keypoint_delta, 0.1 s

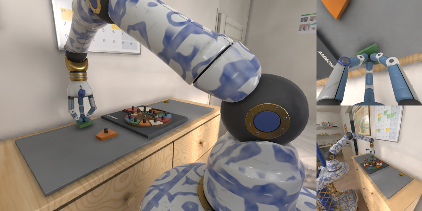R -295 221 599, 0 100 0, -100 0 2, 8, tips 0 -12 146, 10 6 146, -10 6 146. Base. Camera 266, 0 27 96, 100 -2 0

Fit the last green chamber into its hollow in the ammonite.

R507476502493501499508501502t500505498i493496496m506496496 B500500500
